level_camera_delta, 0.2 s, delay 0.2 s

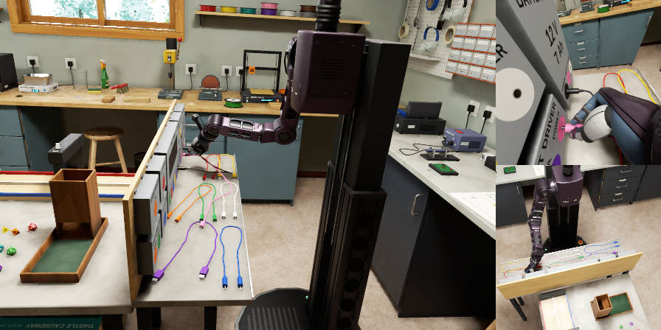R -219 528 1408, -72 69 -12, 18 34 92, 0, tips 6 26 105, 14 41 105, 6 37 56, -8 35 50, -18 34 45. Base. Camera 611, 2 38 93, 100 -6 0

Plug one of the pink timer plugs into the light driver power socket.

R498500499500500500499t507518495i502489496m500501498r500501498l500501498 B500500500
